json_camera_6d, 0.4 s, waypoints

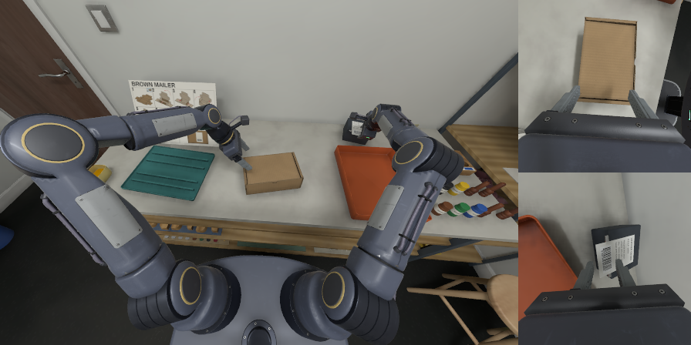R 499 -198 839, 20 5 98, 27 -96 -1, 41. L -47 -59 672, 49 46 74, 14 80 -58, 90. Base. Camera 648, 0 -61 -79
{"right": {"position": [0.499, -0.198, 0.839], "rotation": [-0.941, -0.267, 0.206, 0.271, -0.962, -0.006], "gripper": 0.041}, "left": {"position": [-0.047, -0.059, 0.672], "rotation": [0.860, -0.389, -0.330, 0.137, 0.800, -0.585], "gripper": 0.090}, "base": [0.000, 0.000, 0.000]}

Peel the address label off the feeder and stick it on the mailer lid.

{"right": {"position": [0.505, -0.205, 0.857], "rotation": [-0.941, -0.267, 0.206, 0.271, -0.962, -0.008], "gripper": 0.041}, "left": {"position": [-0.047, -0.059, 0.672], "rotation": [0.860, -0.389, -0.330, 0.137, 0.800, -0.585], "gripper": 0.090}, "base": [0.000, 0.000, 0.000]}
